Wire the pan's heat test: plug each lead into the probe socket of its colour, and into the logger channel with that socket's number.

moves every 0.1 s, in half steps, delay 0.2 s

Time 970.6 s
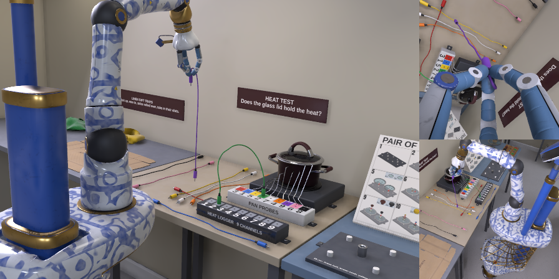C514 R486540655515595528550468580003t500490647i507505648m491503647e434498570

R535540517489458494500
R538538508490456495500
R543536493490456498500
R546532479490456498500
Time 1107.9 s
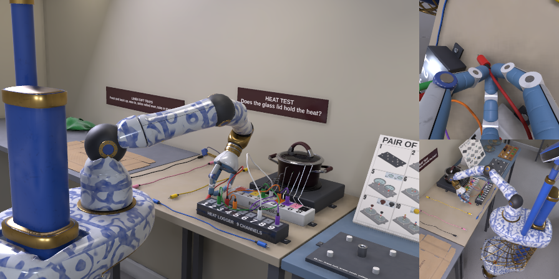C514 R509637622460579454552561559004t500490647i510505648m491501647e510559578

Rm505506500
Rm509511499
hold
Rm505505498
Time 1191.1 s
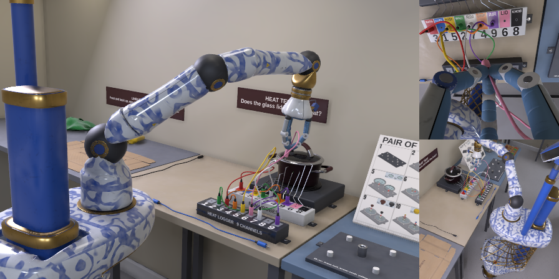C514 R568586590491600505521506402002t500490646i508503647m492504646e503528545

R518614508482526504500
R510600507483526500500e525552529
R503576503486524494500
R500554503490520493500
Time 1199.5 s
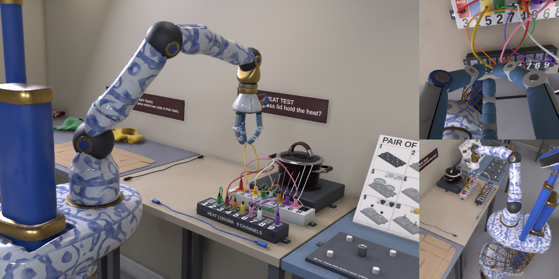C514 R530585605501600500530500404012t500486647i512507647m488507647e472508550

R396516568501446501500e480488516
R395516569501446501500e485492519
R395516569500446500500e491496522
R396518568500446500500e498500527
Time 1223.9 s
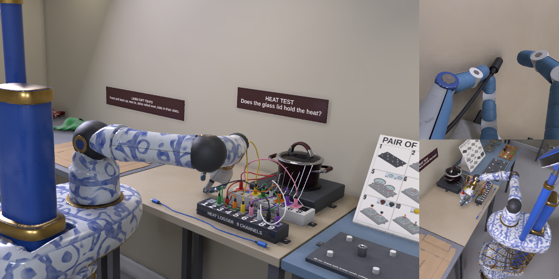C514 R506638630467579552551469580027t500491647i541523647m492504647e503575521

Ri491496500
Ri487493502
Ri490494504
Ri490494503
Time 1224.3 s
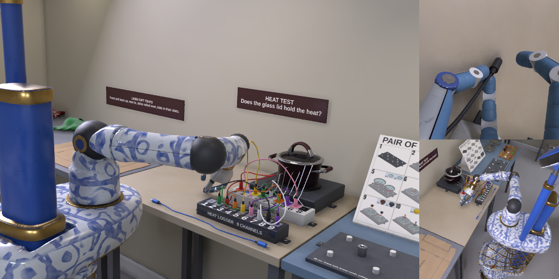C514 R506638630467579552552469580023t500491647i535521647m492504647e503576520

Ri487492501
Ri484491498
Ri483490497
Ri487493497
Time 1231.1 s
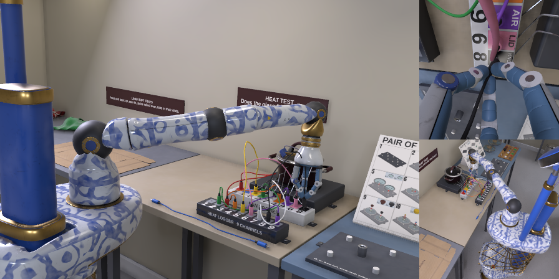C514 R580622586493599484593512535005t500491647i512505648m492505647e507567570

R503504500520500492500
R501510499523500492500
R501514501520500492500t500498501i495500498m500500501e501492425
R501522504513500496500t500496502i492499496m499500502
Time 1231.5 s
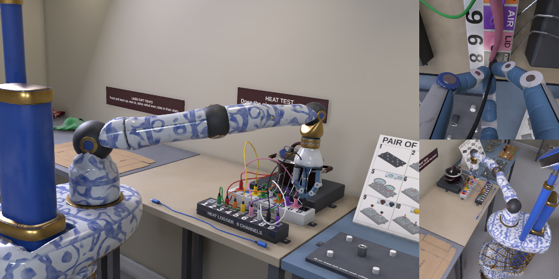C514 R580623586498600495593504536002t500494646i512505648m493504646e508562556

R500526500t500494502i489499494m499501502
R500528500i488498494m501502502
R500526503i488499494m503505502
R501518501t500501500i488499495m506508501
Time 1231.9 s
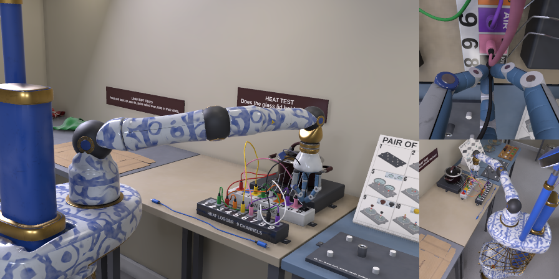C514 R580626586500600500593500536005t500489648i509505646m490501647e508563550

R500508503
R500500503
R501494501
Rt500502499i502498501m504502498
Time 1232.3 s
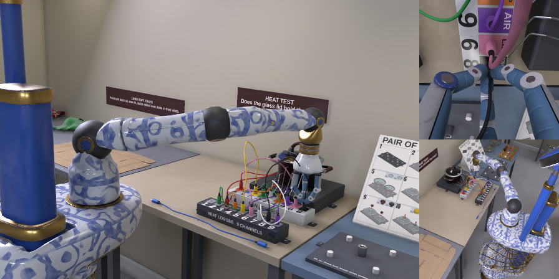C514 R580626586499600500593500536004t500490648i507506646m490502648e508563550

R501498501501500499500i504496501m507501495
Ri507494502m505498495
Rt500503499i506494501m506496494
Rt500504498i502498500m506493494
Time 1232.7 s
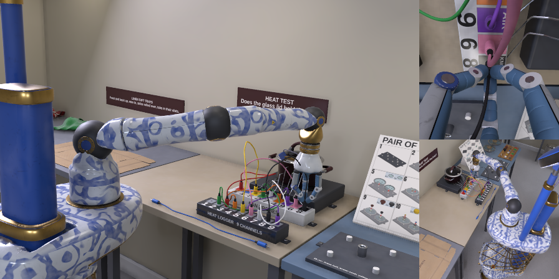C514 R581626586500600501593500536005t500490647i510503647m493507647e508562550

Rt500505498i497502500m506490495
Rt500494499i499507499m494500501
Rt500493499m493501501
R499494501t500493499m493502501
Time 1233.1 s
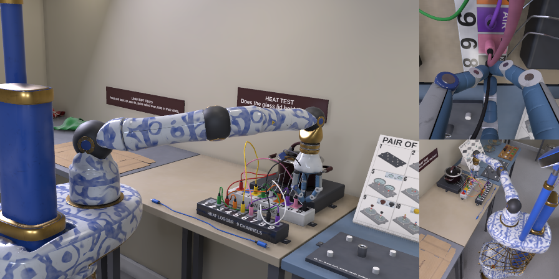C514 R581626586500600501593500536004t500490647i511503647m492506646e508562549

R499486499t500498500
R499468499m500501500
R497448500500498500500m501500500
R490428501500494497500
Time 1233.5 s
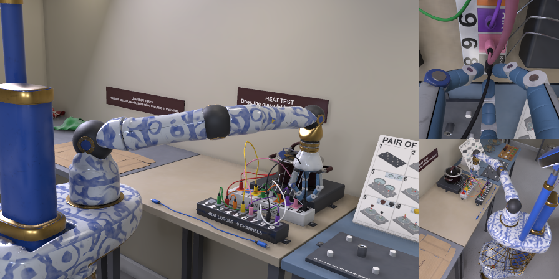C514 R580623586500600501593500537014t500485646i512507646m486507646e507560550

R482410504500490494500e484450477
R473396504500486492500m501500500e477440467
R466390505502484490500e471434464
R452398507500482492500t500503498i495497497m505497497e466432461
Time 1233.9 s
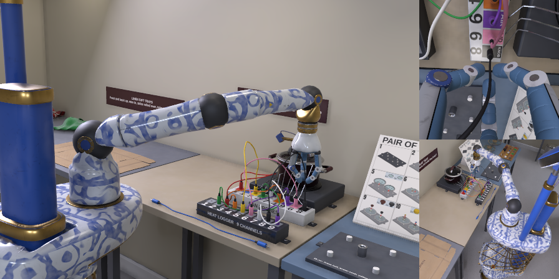C514 R578607587503600501591497541013t500485646i512507647m487507646e505553548

R435418510500480494500t500509496i488493493m511493493e463438455
R416446513499480499500t500500501i501500501m500500501e460444449
R396472518499480501500e458452446
R382490521498480504500e459460448
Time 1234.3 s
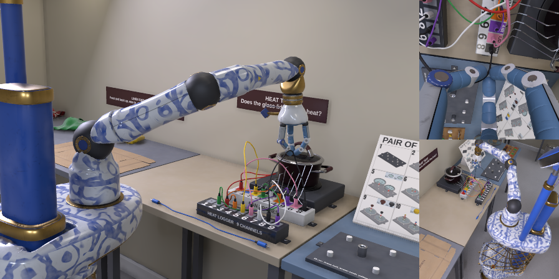C514 R566588589509600502584491554001t500490644i506504643m493504643e498539539

R375500522497480506500i503502501e460466455
R375502522497480508500e461468465
R375502522497480508500e464472471
R375500522498480507500e467474476
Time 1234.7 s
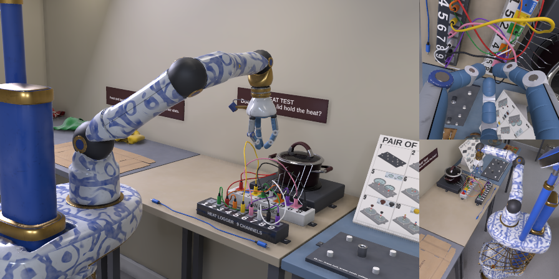C514 R542586593509600501575493566011t500486647i512507647m489507647e489529528

R375500522498480507500e471478481
R375502522498480507500e475482488
R378504522497480508500e479484492
R382516521498480507500e487490498
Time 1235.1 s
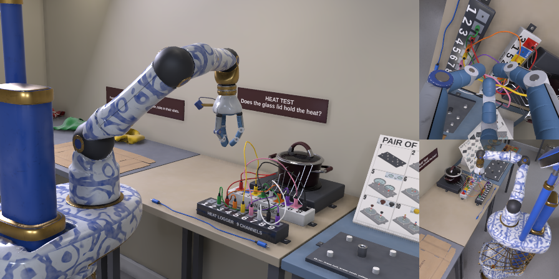C514 R512586598505600500563497577012t500486647i512507647m488507647e480522522

R395534520498480507500
R406558517500480506500
R419580516501480504500
R425594514501480504500
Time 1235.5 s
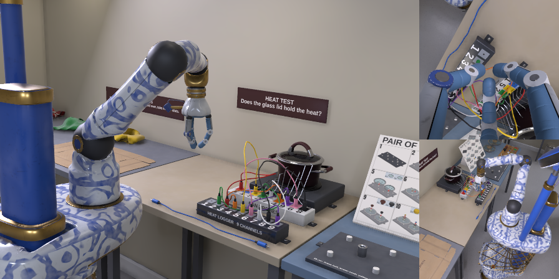C514 R489593602503600498551500586012t500486647i512507647m488507647e478520523

R427600514500480503500e533514535
R430600514500478503500
R435598512501478501500
R445588508501478501500e531514562
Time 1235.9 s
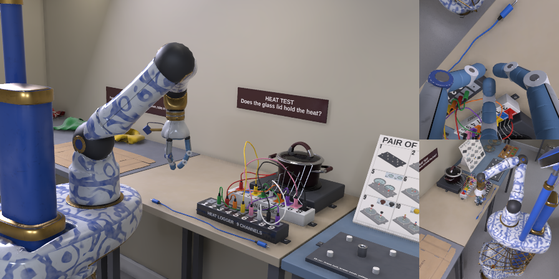C514 R474614605502600498538501593012t500486647i512507647m488507647e483522531

R459576506501476501500e534522556
R476558504499478501500e530522543
R490536501499484501500
R497518500500490500500
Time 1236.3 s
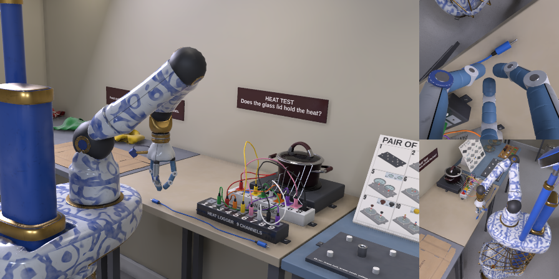C514 R465631606502600498522502598012t500486647i512507647m488507647e490525543

hold
hold
hold
Rt500495500i512507500m495503500
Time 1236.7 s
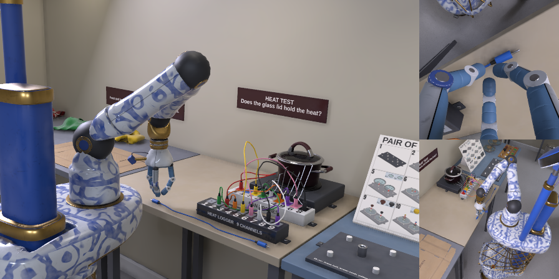C514 R465633606502600498518502598012t500486647i512507647m488507647e491526545

hold
Ri513507500
Ri515509501
Ri516509500
Ri515509500
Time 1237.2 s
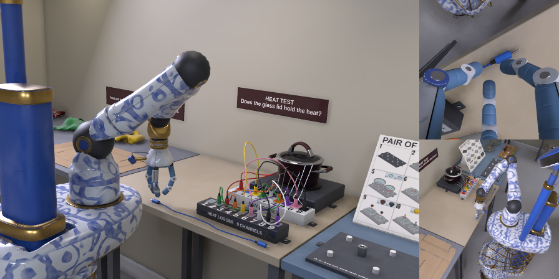C514 R465633606502600498518502598027t500481647i524514647m484509647e491526545

hold
hold
hold
hold
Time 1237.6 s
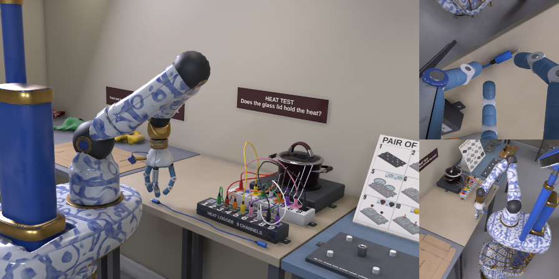C514 R465633606502600498518502598040t500481647i539523647m484510647e491526545

R501514501
R503526503
R504534504
R504534502
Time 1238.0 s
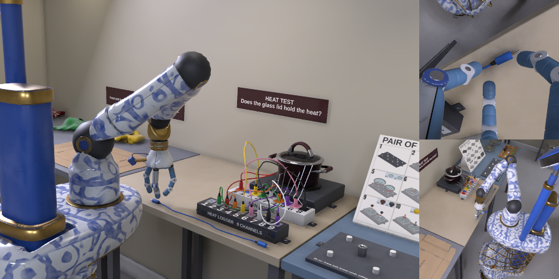C514 R465636607502600498518502598041t500481647i541523647m483510647e492528547

R501526501
R500516500
R500508500
Ri499499500
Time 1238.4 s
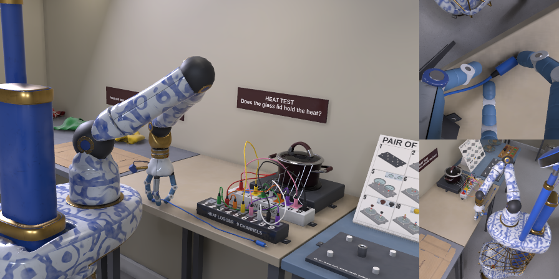C514 R465641607502600498518502598042t500481647i541524647m483510647e494530550

Ri498498500
Ri497498501
Rt500509500i498499501m508495500
Rt500511500m510494500
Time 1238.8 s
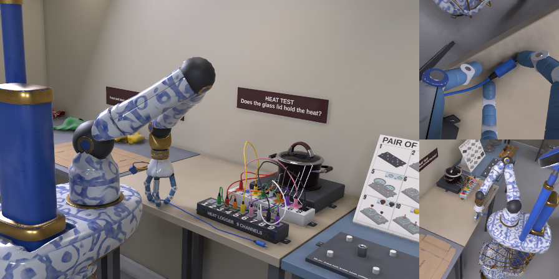C514 R465642607502600498518502598041t500481647i541523646m483510647e494531550

Ri498500500
Ri497500500m505497499
hold
Ri497500500
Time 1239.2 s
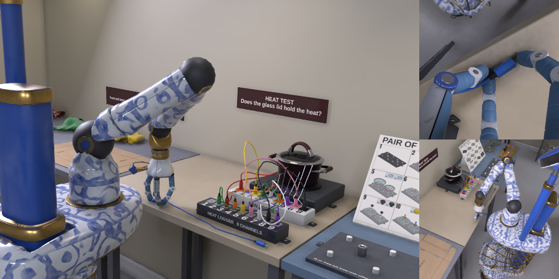C514 R465642607502600498518501598028t500491647i541523647m492505647e494531550

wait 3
Ri498499500
hold
hold
R503498497514500517500i499499500e510524435
R504494496529500536500
R509490492541502549500e506592326
R509490495548502554500i501500500e492636317
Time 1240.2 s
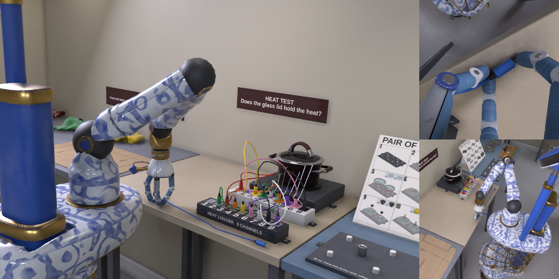C514 R465642607497600501517499598026t500492647i540523647m493504647e495532545

R507490496552502558500e475670331
R507492496551500557500i501501500e460680362
R506496497547500549500
R504498499539500541500
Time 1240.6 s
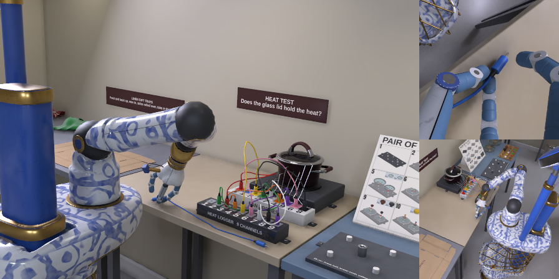C514 R466639607461586533524475594026t500492647i540523647m493504647e494559509

R501498499522498526500
hold
hold
hold
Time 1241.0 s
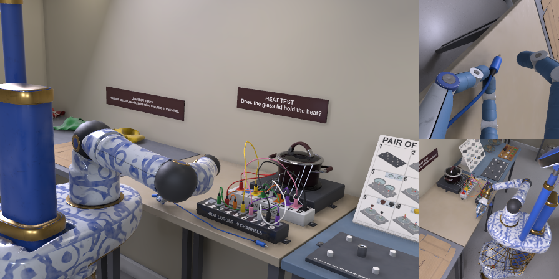C514 R466638606438558553534459585027t500492647i540523647m493504647e486586495

Ri491494500
Ri489493503
Ri490494504
Ri490494503
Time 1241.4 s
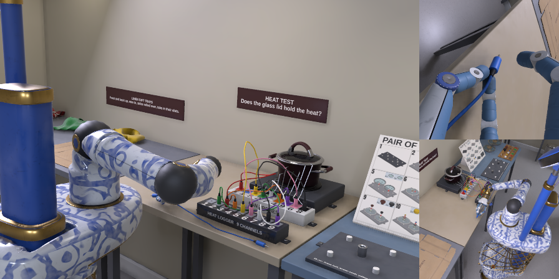C514 R466638606438558552534460585024t500492647i537521647m493504647e486586495

Ri487493501
Ri484491499
Ri483491497
Ri487492497
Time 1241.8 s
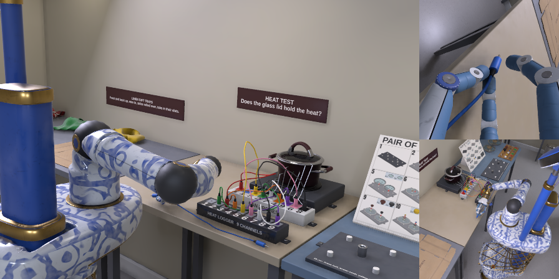C514 R466638606438558552534460585014t500492647i524514650m493504647e486586495

Ri491495497
Ri494496498
Rt500501499i493496497m501500500
Rt500502498i491495495m502500499
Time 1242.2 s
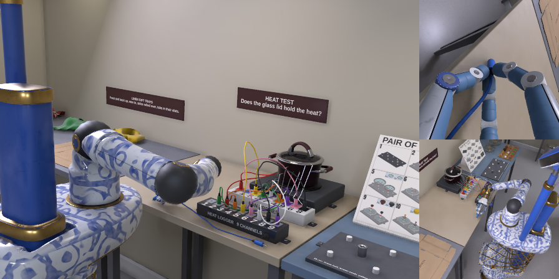C514 R466638606438559552534460585004t500491647i511506648m492504647e486586495

Rt500503498i490495494m503500499
Ri490495493m505500498
Rt500504498m506500498
Rt500505498i491494493m507500497
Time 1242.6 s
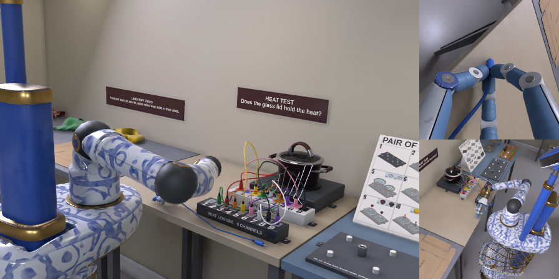C514 R466638606438559552534460585003t500491646i509505647m492504647e486586495

hold
R501498501
R500488500
R499478501
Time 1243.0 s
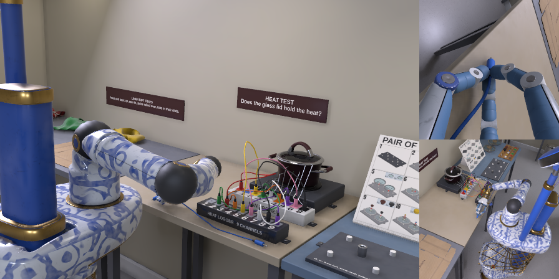C514 R466638606438559552534460585002t500492646i509505646m492504647e486586496

R494464506499500499500
R487454518494500494500
R472454535489500488500e530436535
R459460550485500481500e542414559
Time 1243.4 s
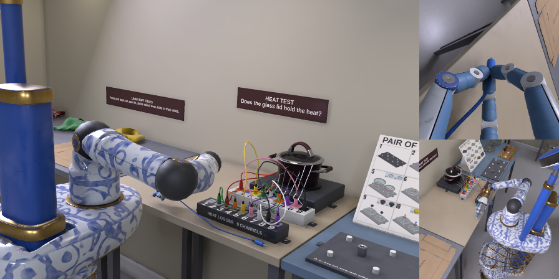C514 R466632607439560552533460585002t500492646i509505646m492504647e488580497

R449466562481500477500e550394588
R444468569479500475500
R443470571479500475500
R444470569478500474500
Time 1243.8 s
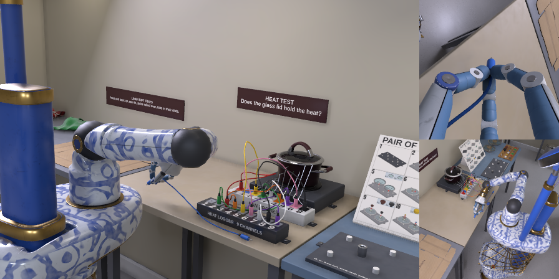C514 R457624618449574543528467590002t500492646i509505646m492504647e497557515

R444470572478502474500
R444470575479502475500e465396652
R444470572479500475500e451418646
R446472571478500474500e438432641
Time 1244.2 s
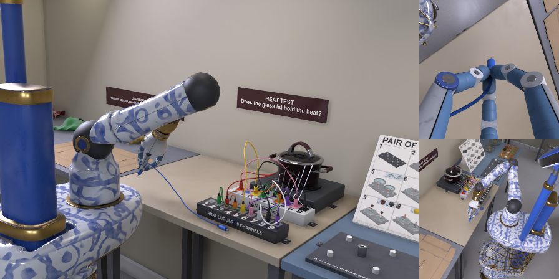C514 R447619631462587531523476594002t500492646i509505646m492504647e497536540

R444472572480500473500e430446635
R443470573481500474500e424464630
R441470572481500474500e422480624
R441470572478500474500e420496622
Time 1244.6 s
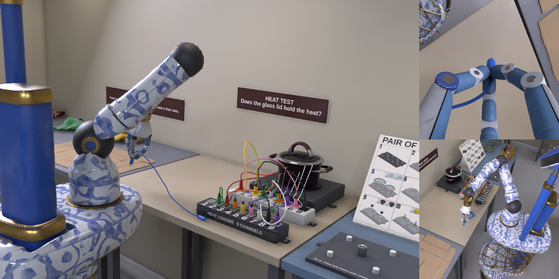C514 R433612648482597515519489598002t500492646i509505646m492504647e480519577

R443472571479500475500e419510615
R449476565481498477500e422518601
R460482548488498481500e439520575
R475488529493500487500
